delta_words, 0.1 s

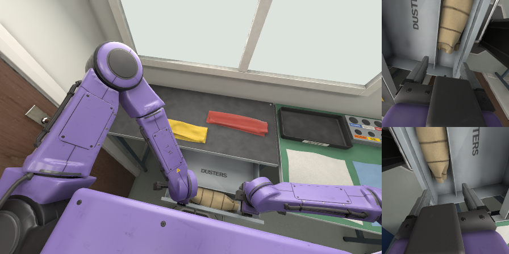R 202 680 83, 1 100 5, 22 -5 97, 80. L -20 677 121, 2 99 11, -22 11 -97, 80. Base. Head 12 58. Camera 1477, 0 85 53, 100 0 0

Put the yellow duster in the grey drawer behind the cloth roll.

R left 4 up 3 away 7 tipaway 0 L left 3 up 4 away 8 tipaway 0 B500500500
